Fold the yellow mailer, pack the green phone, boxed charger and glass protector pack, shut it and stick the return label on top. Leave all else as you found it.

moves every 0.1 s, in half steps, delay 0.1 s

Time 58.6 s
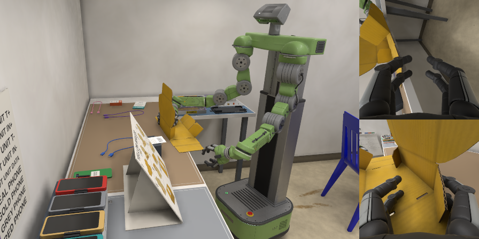C521 R481659657474525407404499526072t518456647i518544646m482545647r482456647e571629701 L539675569445549567532587462030t519523647i518477647m482477647r482523647e623628584

Rm500495500r500503501
hold
Ri500492500
hold
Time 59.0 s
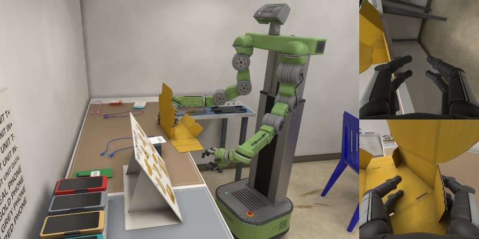C521 R481659657474525407404499526072t518456647i518544646m482545647r482456647e571629701 L539677569444550567532587462030t519523647i518477647m482477647r482523647e623630584

Rm500494500
L494504500
hold
Rm500494499r500503500 L494504500
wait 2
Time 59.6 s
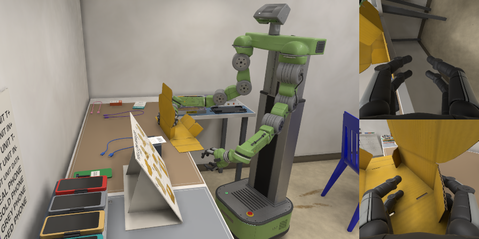C521 R481659657474525407404499526072t518456647i518544647m482544647r482456646e571629701 L539678569444550566532587462030t519523647i518477647m482477647r482523647e623630584

R510540496t500498500i500494500m500496500r500501501 L476498513500496500500
R507540496m500497500 L458492526500494500500t500503500i500497500m500497500r500503500
Ri500495500 L458480529
Rr500501502 L472474520500496500500i500497500
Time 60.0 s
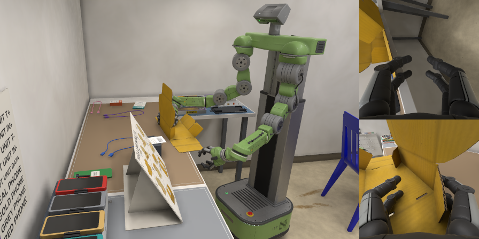C521 R481659657474525407404499527073t518455647i518543647m482544646r482455646e570629701 L534677572443550565533587462032t519525647i518477647m482476647r482524647e622630585

Ri500496500m500498500r500501502 L482480510i500497500
Ri500497500 L490492504
Rr500500501 L494500500501500499500i500498500
Ri500497500m500499500 Li500498500
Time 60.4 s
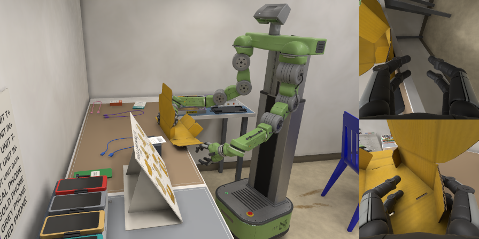C521 R481659657474525407404499526074t518454647i518544647m482544646r482455646e570629701 L532673574442550564533587462035t519526647i518475647m482474647r482526647e622629587

R507540496t500498500i500499500m500501501r500498501
R506540497t500496500i500502501m500504501r500495502
R503540497i500503501m500504501r500494502
R503540497i500503500m500504500r500493501
